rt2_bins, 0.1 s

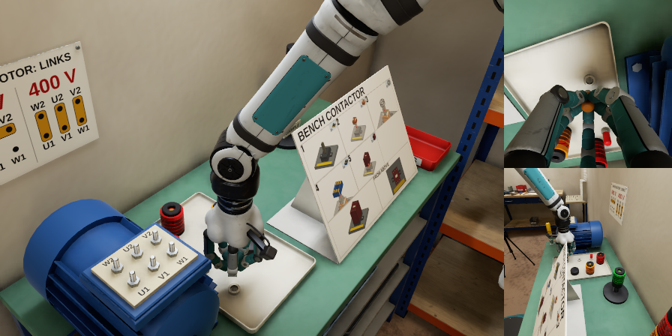R 556 250 74, 1 0 -100, 94 34 1, 11, tips 0 -14 145, 13 -4 145, 8 11 146, -8 12 146, -14 -4 146. Camera 191 695 737, 48 -64 -61, -78 -62 4

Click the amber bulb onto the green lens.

0 141 119 138 129 128 141 194 128 128 128 128 128 128 128 128 128 128 128 128 128 128 128
